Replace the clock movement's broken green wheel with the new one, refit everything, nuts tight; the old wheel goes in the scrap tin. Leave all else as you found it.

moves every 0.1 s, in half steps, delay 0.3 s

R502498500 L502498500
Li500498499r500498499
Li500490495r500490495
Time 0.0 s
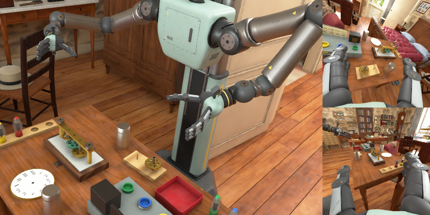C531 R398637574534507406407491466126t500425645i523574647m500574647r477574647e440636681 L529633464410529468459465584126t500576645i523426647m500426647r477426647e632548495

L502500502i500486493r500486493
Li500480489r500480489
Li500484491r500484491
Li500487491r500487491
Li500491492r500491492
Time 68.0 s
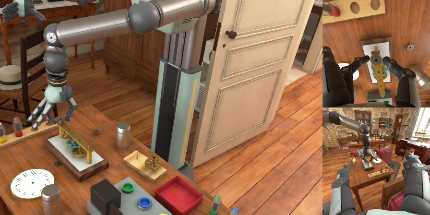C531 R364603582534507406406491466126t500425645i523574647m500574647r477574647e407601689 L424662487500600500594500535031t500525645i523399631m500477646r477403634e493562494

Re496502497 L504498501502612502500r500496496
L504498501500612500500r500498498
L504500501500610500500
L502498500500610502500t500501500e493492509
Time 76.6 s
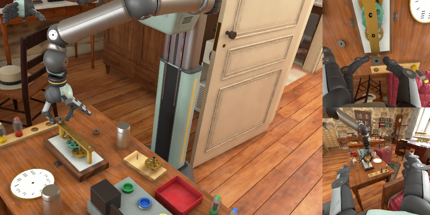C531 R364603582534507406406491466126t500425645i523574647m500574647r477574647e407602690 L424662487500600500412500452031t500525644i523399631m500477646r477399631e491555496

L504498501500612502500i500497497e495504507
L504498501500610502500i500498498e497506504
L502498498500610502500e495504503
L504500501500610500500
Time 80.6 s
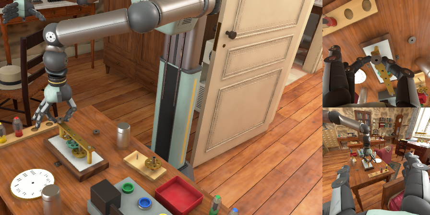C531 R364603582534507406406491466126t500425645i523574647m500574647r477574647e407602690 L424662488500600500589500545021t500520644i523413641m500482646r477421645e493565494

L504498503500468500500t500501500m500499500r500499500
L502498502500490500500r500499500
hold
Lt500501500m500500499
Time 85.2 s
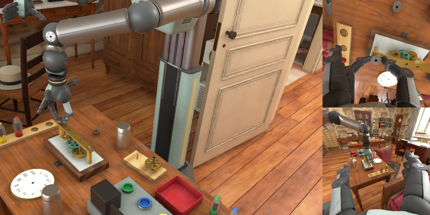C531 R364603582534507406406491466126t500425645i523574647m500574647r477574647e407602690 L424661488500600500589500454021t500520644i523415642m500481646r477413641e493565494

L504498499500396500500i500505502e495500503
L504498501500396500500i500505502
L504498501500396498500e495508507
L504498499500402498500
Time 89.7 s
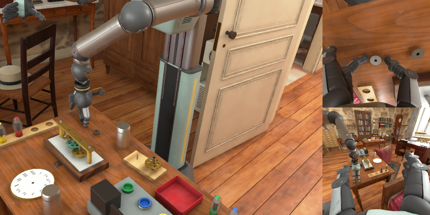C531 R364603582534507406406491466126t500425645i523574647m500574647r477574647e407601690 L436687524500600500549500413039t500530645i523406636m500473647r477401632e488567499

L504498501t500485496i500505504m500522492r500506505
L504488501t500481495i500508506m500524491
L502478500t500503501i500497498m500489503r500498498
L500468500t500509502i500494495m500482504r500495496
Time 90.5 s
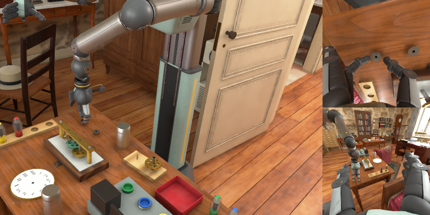C531 R364603582534507406406491466126t500425645i523574647m500574647r477574647e407601690 L436682524500600500549500413037t500528645i523404635m500473647r477399630e488564499

L502498498t500499500
Li500496496
Li500497497
Lt500502501i500499499m500498501r500501501
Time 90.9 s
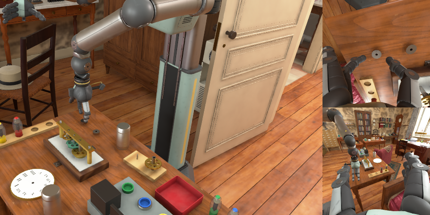C531 R364603582534507406406491466126t500425645i523574647m500574647r477574647e407601690 L436680524500600500549500413047t500533645i523402633m500468647r477397629e489562498

Lt500513503i500506504m500488503r500508506
Lt500524504i500517512m500472503r500517512
Lt500535501i500524515m500467501r500524515
Lt500532498i500521512m500469497r500521512
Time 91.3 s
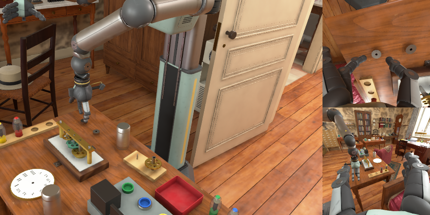C531 R364603582534507406406491466126t500425645i523574647m500574647r477574647e407601690 L436680523500600500549500413047t500533646i523399630m500468647r477398630e489562498

Li500514507m500480496
Lt500514496r500507503
hold
hold
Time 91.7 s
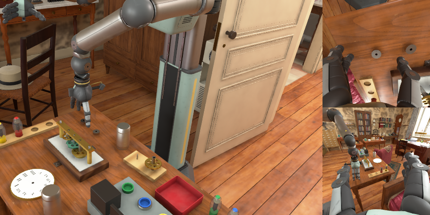C531 R364603582534507406406491466126t500425645i523574647m500574647r477574647e407601690 L436680523500600500549500413120t500568647i523423646m500430648r477423646e489562498

L504482484500514500500t500499499i500504500m500504500r500504500
L505462464500530500500t500494500i500507500m500507500r500507500
L506444444500546502500t500491500i500510500m500510500r500510500
L508434432500556502500t500489500i500510500m500510500r500510500
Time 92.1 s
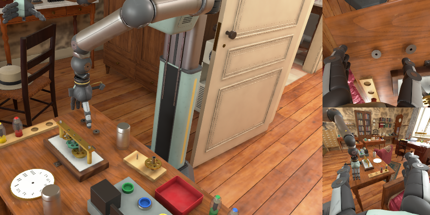C531 R364603582534507406406491466126t500425645i523574647m500574647r477574647e407601690 L436680523500600500548500412126t500574645i523426647m500426647r477426647e489562498

L509430427500560500500t500491500i500511500m500511500r500511500e534450477
L507430424500562500500t500493500i500511500m500511500r500510500e538470473
L507440414500564502500t500494500i500511500m500511500r500510500e538482473
L510456406500562502500t500494500i500511500m500511500r500510500e534486479
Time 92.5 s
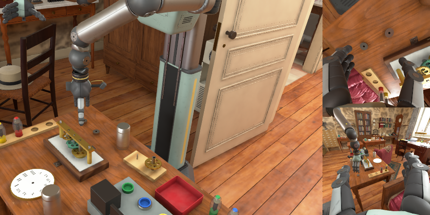C531 R364603582534507406406491466126t500425645i523574647m500574647r477574647e407601690 L437668511500600500515500401108t500564646i523438647m500438647r477438647e493552494

L511476403500562500500t500493499i500511500m500511500r500511500e525502484
L511488401498560500500t500493499i500511500m500512500r500511500e516518486
L509500416500552500500t500492499i500511500m500512500r500511500e509518491
L509506430500544500500t500491500i500512500m500512500r500511500e501522496
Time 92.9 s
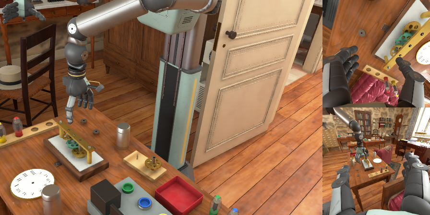C531 R364603582534507406406491466126t500425645i523574647m500574647r477574647e407601690 L439656492500600500468500405088t500557646i523450647m500451647r477450647e503546488

L508506451498532502500t500490500i500512500m500512500r500511500e500518498
L507502469498520502500t500490500i500512500m500511500r500512500e498512500
L507502481498512500500t500490500i500505500m500505500r500506500e496510501
L502498488500506500500t500490500i500505500m500504500r500506500
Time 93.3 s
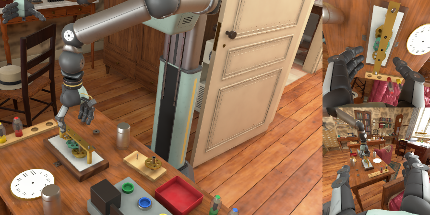C531 R364603582534507406406491466126t500425645i523574647m500574647r477574647e407602690 L440657474500600500435500424063t500548645i523465647m500466647r477464647e506550485

L505502497500504500500t500489500r500504500
L502498498t500488500
Lt500496499i500504499m500503499r500504499
Lt500499500i500501500m500501500r500501500
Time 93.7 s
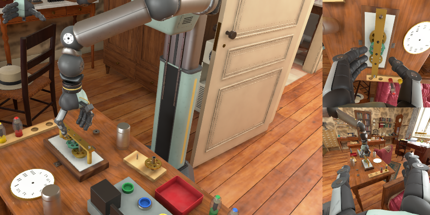C531 R364603582534507406406491466126t500425645i523574647m500574647r477574647e407602690 L440657471500600500430501428048t500538645i523472647m500472647r477471647e506551485

Lt500498500
Lt500497500i500501500m500501500r500501500
Lt500490498i500505499m500505499r500505499
Lt500498500i500499500m500499500r500500499
L504502501t500499500i500501500m500500501r500500499
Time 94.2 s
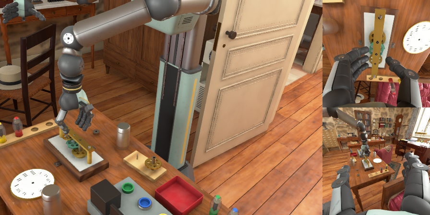C531 R364603582534507406406491466126t500425645i523574647m500574647r477574647e407602690 L440657471500600500430500429038t500531645i523474647m500474647r477474647e506551485

L504514501t500500501i500499500m500499500r500499500
L502526502i500501500m500501500
L502530502500502500500t500497499m500502499
L502528502t500491497i500505499m500505499r500504499
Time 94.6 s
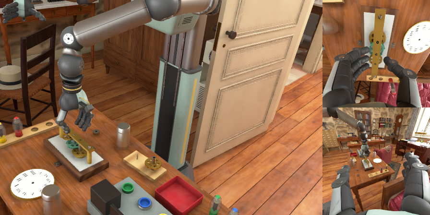C531 R364603582534507406406491466126t500425645i523574647m500574647r477574647e407602690 L440658471500600500430500428034t500527645i523476647m500475647r477476646e506551485

L502524502t500498499i500501500m500501500r500501500
L502518502t500492498i500504499m500504499r500504499
L504510501t500503502i500498501m500498501r500499501
hold
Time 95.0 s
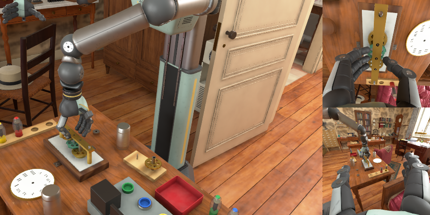C531 R364603582534507406406491466126t500425645i523574647m500574647r477574647e407602690 L440664471501600500429500429027t500523644i523478646m500478646r477477646e504555486

hold
Lt500500501i500502500m500502500r500501500
Lt500495500i500506500m500506500r500505500
hold
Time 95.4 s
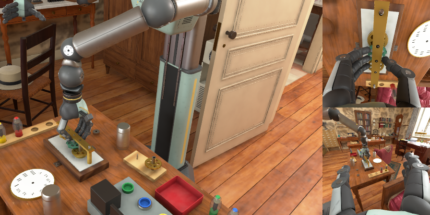C531 R364603582534507406406491466126t500425645i523574647m500574647r477574647e407602690 L440666471500600500429500429029t500524645i523477647m500477647r477477647e504557486

Lt500494500i500505500m500505500r500505500
Lt500497499i500502499m500502499r500501499
Lt500491497i500505498m500504498r500504499
Lt500484493i500509497m500508497r500507497
Lt500480491i500511496m500511496r500510497
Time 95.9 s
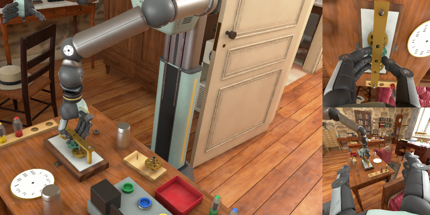C531 R364603582534507406406491466126t500425645i523574647m500574647r477574647e407602690 L440666471500600500429500429020t500520645i523482647m500482647r477481647e504557486

hold
L504494503t500481491i500511496m500511496
L504488503
L502474500r500509497
L502462500t500481492
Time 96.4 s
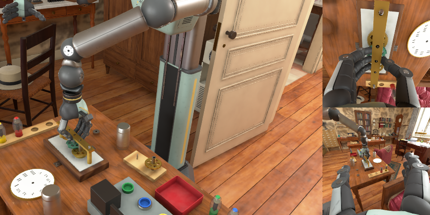C531 R364603582534507406406491466126t500425645i523574647m500574647r477574647e407602690 L440666471500600500430500429017t500518644i523483646m500483646r477483646e504557486

L504462503
L504470501
L502482500
L502490498
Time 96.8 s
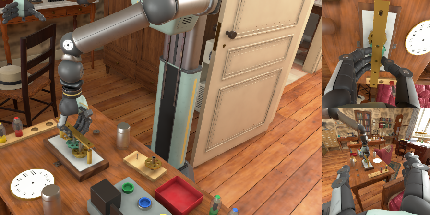C531 R364603582534507406406491466126t500425645i523574647m500574647r477574647e407602690 L440660471500600500430500429016t500518644i523483646m500483646r477483646e505553485

hold
hold
hold
L505486523
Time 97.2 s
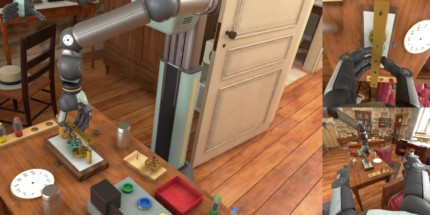C531 R364603582534507406406491466126t500425645i523574647m500574647r477574647e407602690 L440658471500600500429500429016t500518644i523483646m500483646r477483646e505552485

L507480550
L509494574502500500500
L513520587
L512542591
L511554587502500500500
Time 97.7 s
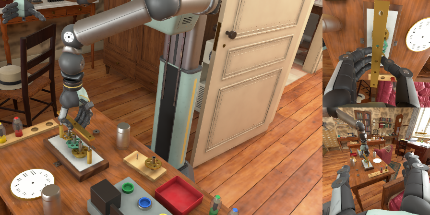C531 R364603582534507406406491466126t500425645i523574647m500574647r477574647e407602690 L440656476500600500429500429016t500518644i523483646m500483646r477483646e507550485

L512560583504500501500
L512560583
L510558580504500499500
L510550568
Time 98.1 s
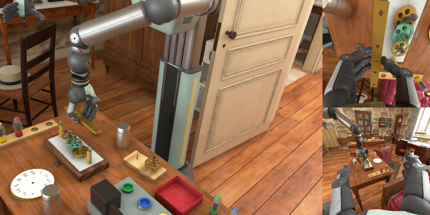C531 R364603582534507406406491466126t500425645i523574647m500574647r477574647e407602690 L442665495501600501429501429016t500518644i523483646m500483646r477483646e506555485

L509540546r500510496
L506532527
L504528511
L503524505
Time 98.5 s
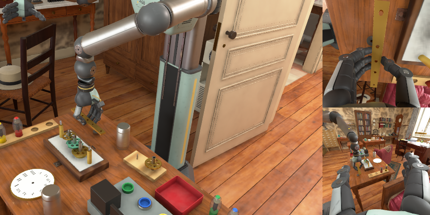C531 R364603582534507406406491466126t500425645i523574647m500574647r477574647e407602690 L444678511501600503429503429016t500518644i523483646m500483646r477483646e501565488

L504514501
L502504500t500486494i500508497m500508497r500508497
Lt500495498i500503499m500503499r500503499
Lt500501500i500499500m500499500r500499500
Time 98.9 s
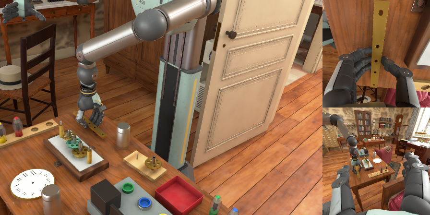C531 R364603582534507406406491466126t500425645i523574647m500574647r477574647e407602690 L444685515501600503429503429016t500518644i523483646m500483646r477483646e499570490

hold
Li500499500m500499500r500499500
Lt500501500i500499500m500499500r500499500
Lt500503500i500497500m500497500r500497500
Lt500506500i500494500m500494500r500494500
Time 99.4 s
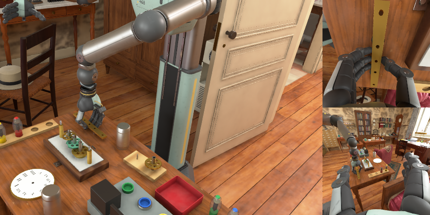C531 R364603582534507406406491466126t500425645i523574647m500574647r477574647e407602690 L444686515501600503429503429020t500520644i523482646m500481646r477481646e499570490

Lt500506500m500495500r500495500
hold
hold
hold
hold
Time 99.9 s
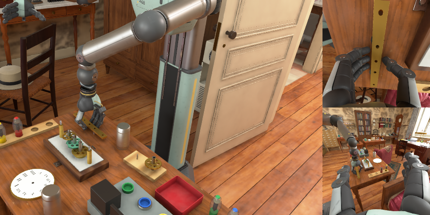C531 R364603582534507406406491466126t500425645i523574647m500574647r477574647e407602690 L444686515501600503429503429031t500525644i523476646m500476646r477476646e499570490

L502478500
L502456500t500502500i500498500m500497500r500497500
L502440498t500506500i500494500m500494500r500494500
L504440501m500494500
L502458500
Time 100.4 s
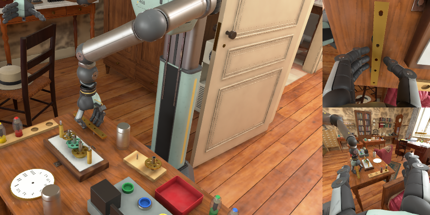C531 R364603582534507406406491466126t500425645i523574647m500574647r477574647e407602690 L444681515501600503429503429033t500526644i523475647m500476646r477476646e500567489

hold
hold
hold
hold
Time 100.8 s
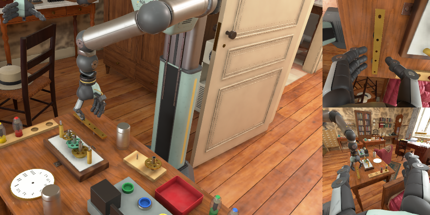C531 R364603582534507406407491466126t500425645i523574647m500574647r477574647e407602690 L444673515501600503429503429043t500531645i523470647m500470646r477470646e502562487

hold
L504498501t500502501i500496501m500498501r500496501
Lt500513504i500483502m500487503r500481503
Lt500525504i500455498m500472503r500453498
Lt500535501i500440488m500463500r500439487
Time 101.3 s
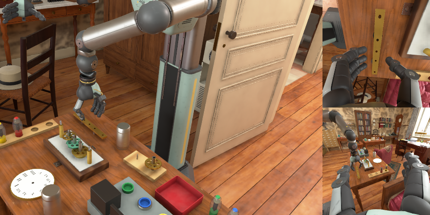C531 R364603582534507406406491466126t500425645i523574647m500574647r477574647e407602690 L444673515501600503429503429044t500532645i523470647m500470646r477470646e501562487

Lt500532498i500446481m500468497r500447481
Li500467483r500475488
Lt500514497i500485489r500487491
Li500494495r500493494
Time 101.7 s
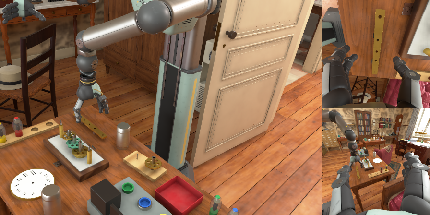C531 R364603582534507406406491466126t500425645i523574647m500574647r477574647e407602690 L444673515501600503429503429099t500557649i523421644m500440650r477420644e501562487

Lr500494495
L502496490503480505500t500498499m500503500
L500488476509442509500t500493500m500507500e542506474
L502484462514412512500t500490499m500510500
